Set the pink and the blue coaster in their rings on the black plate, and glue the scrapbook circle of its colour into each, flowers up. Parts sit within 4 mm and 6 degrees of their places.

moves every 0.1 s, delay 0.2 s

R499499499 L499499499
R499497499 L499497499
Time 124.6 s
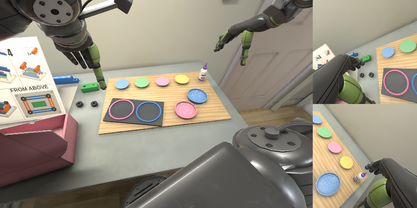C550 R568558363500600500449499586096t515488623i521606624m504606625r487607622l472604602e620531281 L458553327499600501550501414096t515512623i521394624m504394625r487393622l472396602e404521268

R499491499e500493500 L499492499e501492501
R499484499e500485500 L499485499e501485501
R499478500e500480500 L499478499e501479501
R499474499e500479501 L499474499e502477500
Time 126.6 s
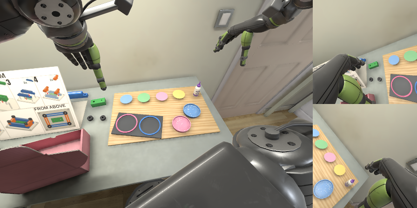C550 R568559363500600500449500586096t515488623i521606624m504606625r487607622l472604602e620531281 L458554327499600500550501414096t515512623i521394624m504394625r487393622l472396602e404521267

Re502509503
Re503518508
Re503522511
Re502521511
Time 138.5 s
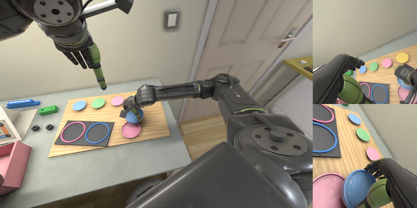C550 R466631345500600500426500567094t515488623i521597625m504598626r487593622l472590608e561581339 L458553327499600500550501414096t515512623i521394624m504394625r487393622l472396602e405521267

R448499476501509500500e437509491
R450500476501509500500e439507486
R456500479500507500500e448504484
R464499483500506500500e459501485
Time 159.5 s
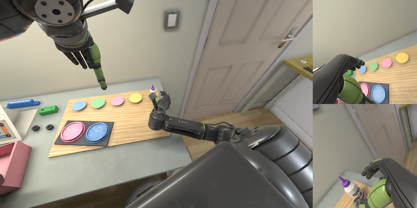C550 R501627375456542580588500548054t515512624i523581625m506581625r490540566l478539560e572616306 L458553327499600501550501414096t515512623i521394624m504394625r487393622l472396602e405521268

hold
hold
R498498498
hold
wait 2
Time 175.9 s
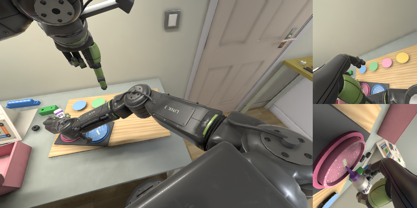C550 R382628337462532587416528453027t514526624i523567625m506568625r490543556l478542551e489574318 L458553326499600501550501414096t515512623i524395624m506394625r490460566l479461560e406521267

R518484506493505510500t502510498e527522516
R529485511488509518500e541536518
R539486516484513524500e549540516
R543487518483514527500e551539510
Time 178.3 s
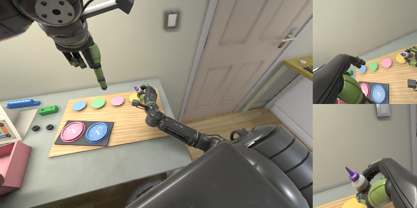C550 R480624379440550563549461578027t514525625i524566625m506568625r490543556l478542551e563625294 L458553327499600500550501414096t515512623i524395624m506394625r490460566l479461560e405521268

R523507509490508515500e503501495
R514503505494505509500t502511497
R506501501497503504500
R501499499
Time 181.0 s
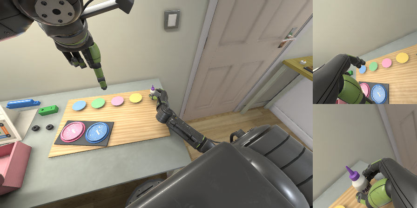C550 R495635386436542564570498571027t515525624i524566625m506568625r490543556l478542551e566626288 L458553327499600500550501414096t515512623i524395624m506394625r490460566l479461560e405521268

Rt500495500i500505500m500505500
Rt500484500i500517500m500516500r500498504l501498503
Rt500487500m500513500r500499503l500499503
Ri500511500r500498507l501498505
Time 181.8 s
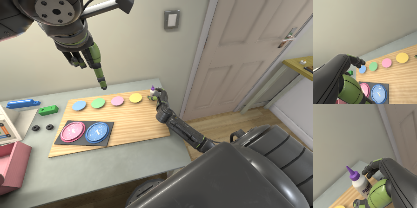C550 R495635386436542564570498571059t515509625i524584626m506584625r490540562l478540556e566626288 L458553327499600500550501414096t515512623i524395624m506394625r490460566l479461560e405521268

Rr500500502
R500499498r500500502l501500502
R501498497r500500502
R505497493
R509495490l500499501e512498495
R512494486e517496493
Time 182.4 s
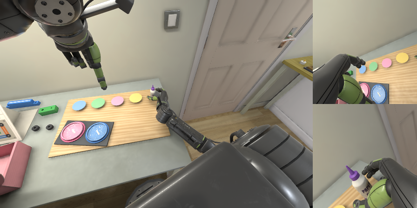C550 R495635386436542564570498571060t515509625i524584626m506584625r490540565l479540559e566626288 L458553327499600500550501414096t515512623i524395624m506394625r490460566l479461560e405521268

R514493484
R514494485
R511494487
R507495490
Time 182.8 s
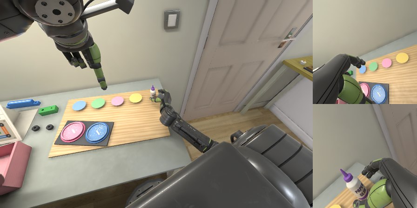C550 R501633381436542564570498571060t515509625i524584626m506584625r490540566l478539560e572625284 L458553327499600501550501414096t515512623i524395624m506394625r490460566l479461560e405521268

R504497494
R502498497
hold
hold
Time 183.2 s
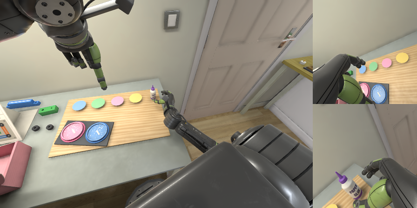C550 R504631377436542564570498571060t515509625i524584626m506584625r490540566l478539560e576625281 L458553327499600501550501414096t515512623i524395624m506394625r490460566l479461560e405521268

hold
R503491501500497497500 L495504501t500495501i500508501m500505500e497498496
R507481504499493493500 L488511504e494497493
R514465509498488487500e538468536 L479520510m500505500e487507493
R519452513498483482500e550448549 L471529515t500497501i499500500m501500500e483518494
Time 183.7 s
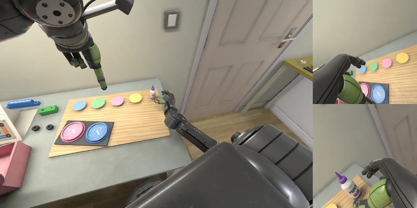C550 R505630377436543563569497572060t515509625i524584626m506584625r490540566l478539560e578624282 L457554327499600500550501414096t515511623i524397625m506395625r490460566l479461560e405520267

R521445514497479478500e554429553 L464536518t500491502i500503501m500504501r500500499l500500499
R521443514496478477500e549413547 L462538519500501500500t500497500i500499500m500503500e480532495
R522441514496478477500e540403537 L462538519t500492501i500504500m500505500r500500499
R521442513496479478500e528405524 L461538518t500484501i500509501m500508500r500500497l501500498
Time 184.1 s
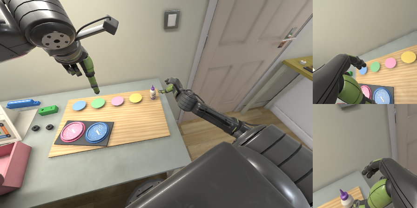C550 R512612382436561546548485587060t515509625i524584626m506584625r490540566l478539560e597603301 L445566334499600500550501414089t515505625i523402626m506399625r490460566l478461560e398526264

R519447512497482480500 L462538518t500503500i500499500m500500499r500500501l501500500
R517454511498484483500 L462537519t500507499m500498500r500500501
R512469506498488488500 L462539519t500511498
R507481503498493493500 L462538520500501500500l500500501
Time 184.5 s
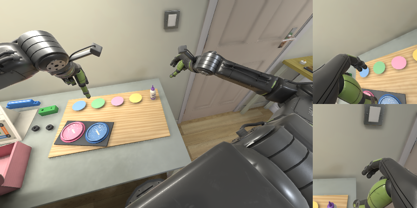C550 R522589388449582525513479597060t515509625i524584626m506584625r490540566l478539560e609565312 L429583343499600500550500413071t515493626i524409626m506406626r490460564l479461558e391539262

R503491500499497496500 L463538520
L462538520
L462538519
L462537519e508521508
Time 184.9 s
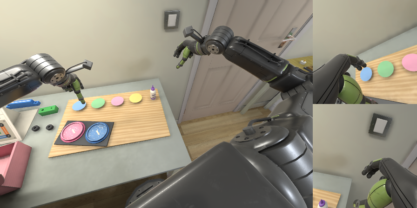C550 R526580390457589516498481598060t515509625i524584626m506584625r490540566l478539560e608562314 L410603353500600499549499413086t515504624i524403626m506402625r490460566l479461560e390553261

L463537520e512519511
R500499499 L464536520501501500500e517522516
L469532518e520521516
L474525515
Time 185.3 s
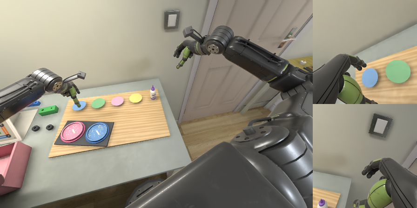C550 R526579389457589517498481598060t515509625i524584626m506584625r490540566l478539560e608562314 L395617361500600499549499413087t515504624i524403626m506402626r490460566l479461560e393559264

L482517510
L490509506
L496503502
hold
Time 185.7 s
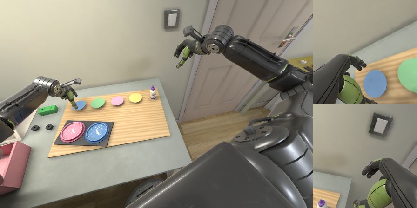C550 R526579389457589516498481598060t515509625i524584626m506584625r490540566l478539560e608563314 L383629367500600499548499412087t515504624i524403626m506402626r490460566l479461560e401567270

hold
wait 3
L500498498
R501499498 L501497497
hold
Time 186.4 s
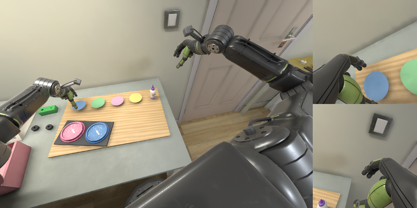C550 R526579389457589517498481598060t515509625i524584626m506584625r490540566l478539560e608563314 L382630368500600500548500412087t515504624i524403626m506402626r490460566l479461560e402568272

hold
hold
L500502499
L500505499
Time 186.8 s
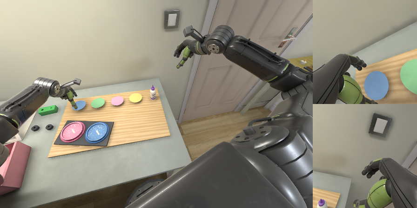C550 R526579389457589517498481598060t515509625i524584626m506584625r490540566l478539560e608562314 L382630368500600500548500412087t515504624i524403626m506402626r490460566l479461560e402567271

L500511499
L500515499
L501515499
L501511498
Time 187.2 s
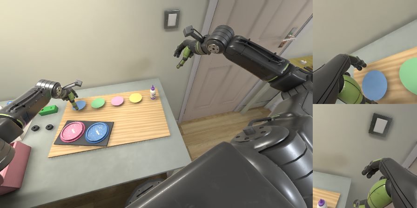C550 R526579389457589517498481598060t515509625i524584626m506584625r490540566l478539560e608562314 L382635369500600500548500412087t515504624i524403626m506402626r490460566l479461560e404570273

L500507498
L500505498
L500503498
L500501498
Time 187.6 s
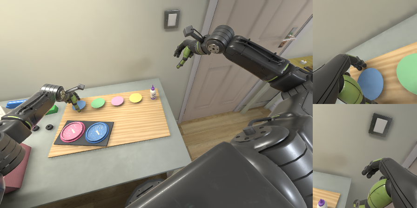C550 R526579389457589517498481598060t515509625i524584626m506584625r490540566l478539560e608562314 L382639369500600500548500412087t515504624i524403626m506402626r490460566l479461560e406572273

L500500498
hold
hold
hold
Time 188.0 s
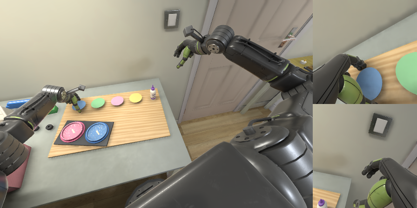C550 R526579389457589517498481598060t515509625i524584626m506584625r490540566l478539560e608562314 L382640369500600500548500412087t515504624i524403626m506402626r490460566l479461560e407573274

Lt500495500i500504500m500505500
hold
Lt500495500
Lt500495500i500503500m500505500
Li500503500
Li500503500
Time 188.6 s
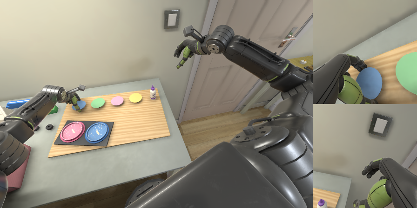C550 R526579389457589517498481598060t515509625i524584626m506584625r490540566l478539560e608562314 L382640369500600500548500412077t515499624i524407626m506407625r490460566l479461560e407573274

Li500499500m500501500
Lr500500499l500500499
hold
Lt500498500r500500498l500500498
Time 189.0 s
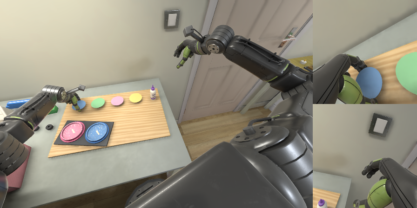C550 R526579389457589517498481598060t515509625i524584626m506584625r490540566l478539560e608562314 L382640369500600500548500412073t515497624i524409626m506410626r490460566l479461560e407573274

hold
hold
R498500497500499502500t500488500i500513500m500513500 L500495498
R495501494499498503500t500487500 L500491498
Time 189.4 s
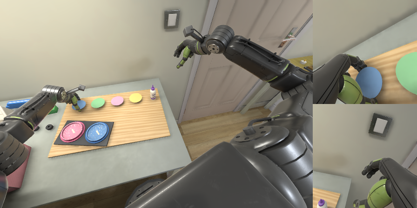C550 R526579389457589517498481598060t515509625i524584626m506584625r490540566l478539560e608562314 L382640369500600500548500412073t515496624i524407626m506410626r490460564l479461558e407573274

R490503489497497505500m500511500 L500485498
R485506486495496508500 L501481497500499499500
R480509482494495512500 L506478495500497496500
R477511478493494514500i500501500 L512478492498494491500
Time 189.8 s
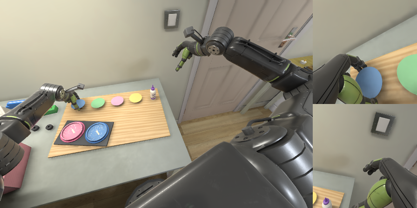C550 R524580387453587513496483598085t515497625i524596626m506597625r490540566l478539560e609561313 L382637369499600500548500412073t515496624i524407626m506410626r490460564l479461558e405571273

R475512476492493514500 L522481488497490484500e490487494
R475512476492493515500 L531483484496486479500e489490493
R474513476492492516500 L535485481495484476500
R473514476492492515500 L538485479495483474500
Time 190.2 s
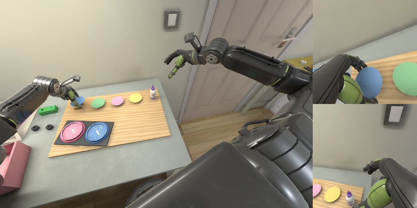C550 R513585379437577500490492599087t515496625i524598626m506598625r490540566l478539560e610561312 L388628366513599498555491417073t515496624i524407626m506410626r490460564l479461558e400567270

R473514476492493515500 L538486478495482473500
R473513476493493515500 L539486479494482473500
R474513476493493515500 L540487478494482472500t499499500e488506485
R473513476492493515500 L540487478495482472500e487508482
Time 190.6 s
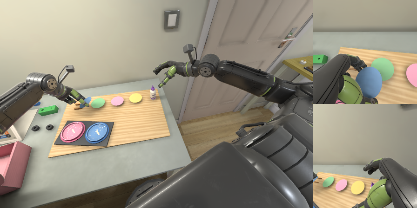C550 R500592367420557481478502598087t515496625i524598626m506598625r490540566l478539560e608573311 L408621357553585501566459437073t515496624i524407626m506410626r490460564l479461558e392567262

R473514477492493515500 L540488478495482473500e488511481
R473514477492493515500 L540488478494483473500t500499500
R473514476492493515500 L541488478494483472500
R473513477492493514500 L541488477495482472500
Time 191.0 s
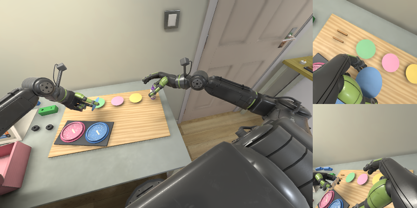C550 R489597358413538468468506595087t515496625i524598626m506598625r490540566l478539560e604585310 L424616350578562512560434455073t515496624i524407626m506410626r490460564l479461558e388569256

R475512479493493513500 L541488477495482473500
R478511481494494512500 L541487478495483474500
R482509484496496509500 L538489480495484476500
R486506488497497507500 L533490482496486479500e498512485
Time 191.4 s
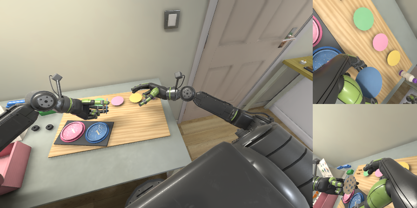C550 R478602348412514455456509589087t515496625i524598626m506598625r490540566l478539560e594602305 L443609341591528531537411474073t515496624i524407626m506410626r490460564l479461558e384576246

R491504492497497505500 L523493487497491485500e499507490
R495502495498498503500 L514496492498495491500
R497501497 L506498496499497496500
L502499498
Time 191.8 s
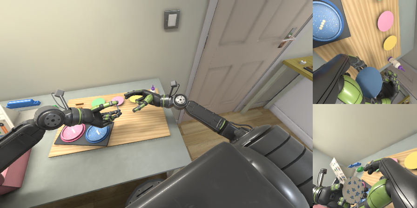C550 R471605343413501450450509586087t515496625i524598626m506598625r490540566l478539560e585613300 L457605335588503548512402485073t515496624i524407626m506410626r490460564l479461558e383582240

hold
hold
hold
R498499497500501501500
R494500494
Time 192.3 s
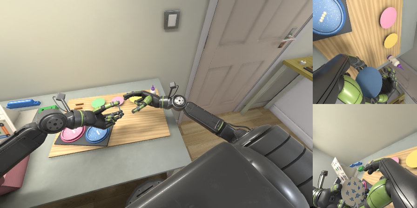C550 R471606342414500450450509586087t515496625i524598626m506598625r490540566l478539560e585614299 L459605335586501551509401486073t515496624i524407626m506410626r490460564l479461558e383583240

R489501490499502502500 Lt501498501
R485501489499503502500
R485501489499503501500 Lt501498500
R488499492 Lt500499500
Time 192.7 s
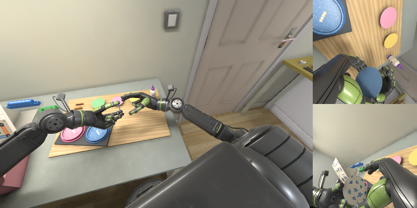C550 R467606340413497452452509587087t515496625i524598626m506598625r490540566l478539560e583615298 L459605335586501551509401486073t515496625i524407626m506410626r490460564l479461558e383583240

R491499494 Li500501500
R493499495500500501500
R495498496
R497499497e500498505
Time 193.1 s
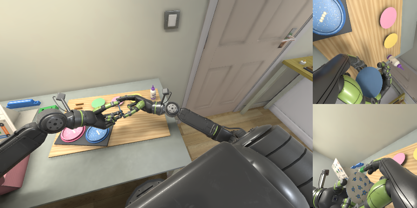C550 R462606337412496453453509588087t515496625i524598626m506598625r490540566l478539560e581616299 L459605335586501551509401486073t516496625i524408626m506410626r490460564l479461558e384583240

Re502497505
R500499499
hold
hold
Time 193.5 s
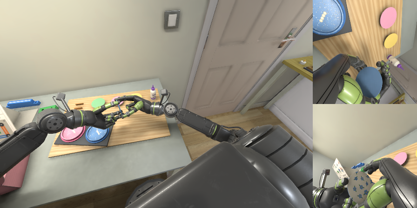C550 R461606336412496453453509588087t515496625i524598626m506598625r490540566l478539560e581616300 L459604335586501551509401486073t516496625i524408626m506410626r490460564l479461558e383583240

Rt500504500i500496500m500495500
hold
Ri500496500m500495500
Rt500503500i500496500m500495500
Rt500504500i500496500
Ri500496500
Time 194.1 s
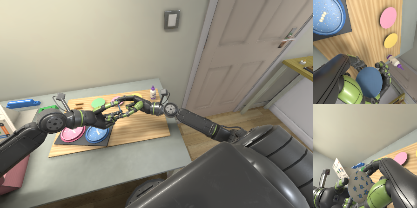C550 R461606336412496453453509588079t515500625i524594626m506593625r490540566l478539560e581616300 L459604335586501551509401486073t516496625i524408626m506410626r490460564l479461558e383583240

Rt500499500i500501500m500499500
Rt500499500i500501500r500500499l501500499
hold
Rt500501500m500499500r500500498l500501498
Ri500499500
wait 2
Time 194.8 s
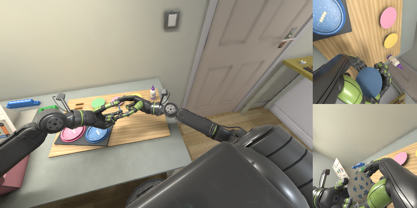C550 R461606336412496453453509588074t515502625i524592626m506590625r490540564l478540558e581616300 L459604335586501551509401486073t515496625i524408626m506410626r490460564l479461558e383583240

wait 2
Lt500499500
Lt500501500i500499500m500499500
Lt500503500i500497500m500497500
Lt500505500i500495500m500495500
Lt500505500i500497500m500494500
Lt500504500i500498500r500500501l500500501
Lt500503500r500500502
hold
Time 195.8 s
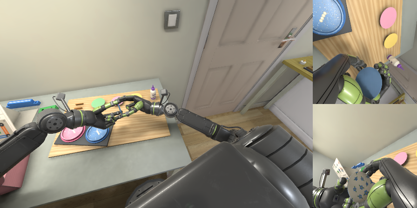C550 R461606336412496453453509588074t515501625i524591626m506590625r490540564l478540558e581616300 L459604335586501551509401486083t515502625i524403626m506404626r490460564l478461558e383583240

Ll501500501
hold
L499499498
L497499497
L492499494
L488499491
L485499490
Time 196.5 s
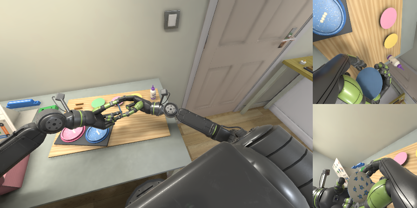C550 R461606336412496453453509588074t515501625i524591626m506590625r490540564l478540558e581616300 L458605334586501551509401486086t515504625i524403626m506403626r490460566l479461559e383583239

L485499491
L489498493
L493498495
L497499497
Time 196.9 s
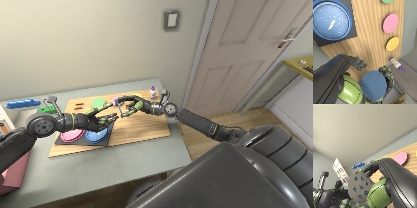C550 R461606336412496453453509588074t515501625i524591626m506590625r490540564l478540558e581616300 L452604330586501551509401486086t515504625i524403626m506403626r490460566l479461559e381582233

hold
hold
L500499499
hold
L499498498500501501500
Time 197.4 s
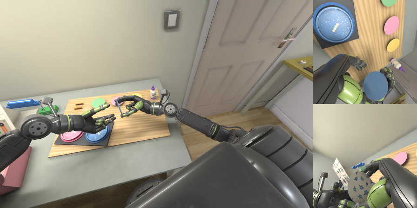C550 R461606336412496453453509588074t515501625i524591626m506590625r490540564l478540558e581616300 L450604330586501550509401486086t515504625i524403626m506403626r490460566l479461559e380582232

R502499500 L496496497501502504500
R505499502 L490492495502505508500
R507499503 L483486491503510514500
R507500503502499498500 L477480488503513520500
R501502501506498494500 L475477487504515523500
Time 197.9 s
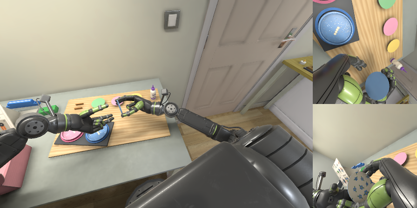C550 R462606337412496453453509588074t515501625i524591626m506590625r490540564l478540558e581616300 L448603328588506547515402484086t515504625i524403626m506403626r490460566l479461559e379580231

R493504499511496489500 L474477486504517524500
R485506496515494484500 L473477486504517524500
R479508494519493481500 L473476486504516524500
R476509492520493479500 L474476486505516524500
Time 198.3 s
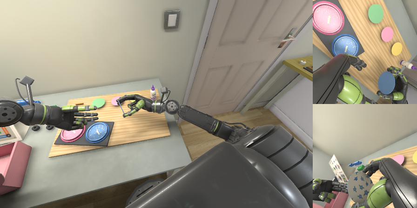C550 R462608337413508451451505587074t515501625i524591626m506590625r490540564l478540558e582612305 L437595322590533528541413473086t515504625i524403626m506403626r490460566l479461559e376569231

R475510491520494479500 L475477485505517524500e497474498
R475510492521494479500 L476477484504517524500
R475509492521493479500 L476477484504516525500
R475509492521493479500 L476478485504516525500
